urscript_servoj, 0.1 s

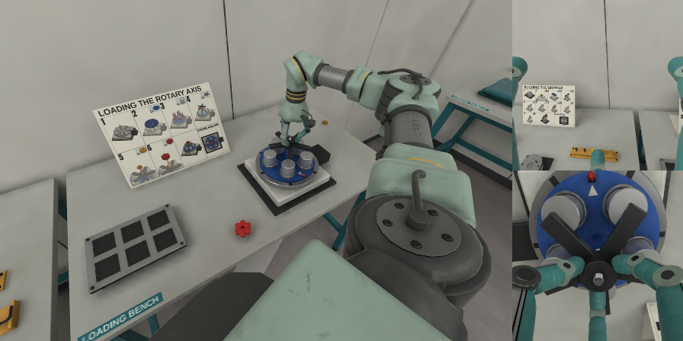R joints 78 77 -81 78 -125 105 108, 431 -589 186, -1 1 -100, 77 64 0, 31, tips 0 -23 147, 22 12 147, -20 11 146. L joints 28 97 18 136 -134 65 -26, 441 367 635, 99 -10 -7, -6 -90 42, 142, tips 0 82 147, 71 -41 147, -71 -41 147. Torso joints 437. Base. Head -46 46. Camera 80 -59 674, 48 -50 -72, -72 -70 0
servoj([1.3602, 1.3396, -1.4184, 1.3642, -2.1793, 1.8306, 1.8889]) # right
rq_move(199) # right
set_thumb([0.000, -0.023, 0.147]) # right
set_index([0.022, 0.012, 0.147]) # right
set_middle([-0.020, 0.011, 0.146]) # right
servoj([0.4802, 1.6847, 0.3066, 2.3804, -2.3409, 1.1349, -0.4522]) # left
rq_move(0) # left
set_thumb([0.000, 0.082, 0.147]) # left
set_index([0.071, -0.041, 0.147]) # left
set_middle([-0.071, -0.041, 0.147]) # left
set_torso([0.437])
set_base([0.000, 0.000, 0.0000])
set_head([-0.7993, 0.8001])

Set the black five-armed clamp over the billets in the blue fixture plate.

servoj([1.3216, 1.3375, -1.4147, 1.3601, -2.1586, 1.7807, 1.9100]) # right
rq_move(225) # right
set_thumb([0.000, -0.006, 0.139]) # right
set_index([0.001, -0.001, 0.136]) # right
set_middle([-0.002, -0.001, 0.136]) # right
servoj([0.4835, 1.6817, 0.3058, 2.3807, -2.3408, 1.1385, -0.4562]) # left
set_base([0.000, 0.000, -0.0002])
set_head([-0.7969, 0.8002])
